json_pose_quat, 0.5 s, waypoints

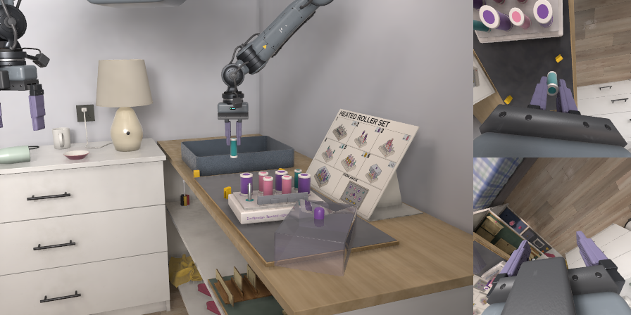R 532 -56 332, 0 0 -100, 0 -100 0, 94. L -6 300 197, 1 0 -100, 18 -98 0, 22. Base. Camera 1366 611 484, -95 -21 -24, -21 98 -1
{"right": {"position": [0.532, -0.056, 0.332], "rotation": [0.000, 1.000, 0.000, 0.000], "gripper": 0.094}, "left": {"position": [-0.006, 0.300, 0.197], "rotation": [0.001, -0.996, -0.091, -0.003], "gripper": 0.022}, "base": [0.000, 0.000, 0.000]}

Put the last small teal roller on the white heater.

{"right": {"position": [0.531, -0.056, 0.332]}, "left": {"position": [0.150, 0.379, 0.180], "rotation": [0.000, -0.996, -0.090, -0.001], "gripper": 0.001}}
